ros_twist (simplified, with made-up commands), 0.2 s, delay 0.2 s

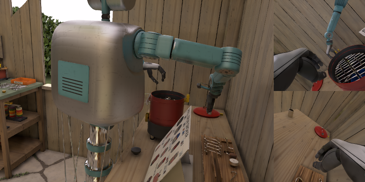R 485 -397 974, -9 6 -99, 99 13 -8, 13, tips 15 33 124, 21 60 125, 4 61 125. L 392 -114 1115, 25 -43 -87, -44 75 -50, 21, tips 15 -29 125, 21 -64 125, 4 -65 125. Base. Camera -751 -671 1401, 82 51 -27, 54 -84 6

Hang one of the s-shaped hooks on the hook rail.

right_twist: {linear: {x: -0.050, y: -0.044, z: -0.140}, angular: {x: -0.03, y: -0.43, z: -0.19}}
right_gripper: {position: 0.013}
right_thumb: {thumb_x: 0.000, thumb_y: 0.000, thumb_z: 0.000}
right_index: {index_x: 0.000, index_y: 0.000, index_z: 0.000}
right_middle: {middle_x: 0.000, middle_y: 0.000, middle_z: 0.000}
left_twist: {linear: {x: 0.000, y: 0.000, z: 0.000}, angular: {x: 0.00, y: 0.00, z: 0.00}}
left_gripper: {position: 0.021}
left_thumb: {thumb_x: 0.000, thumb_y: 0.000, thumb_z: 0.000}
left_index: {index_x: 0.000, index_y: 0.000, index_z: 0.000}
left_middle: {middle_x: 0.000, middle_y: 0.000, middle_z: 0.000}
cmd_vel: {linear: {x: 0.000, y: 0.000}, angular: {z: 0.00}}
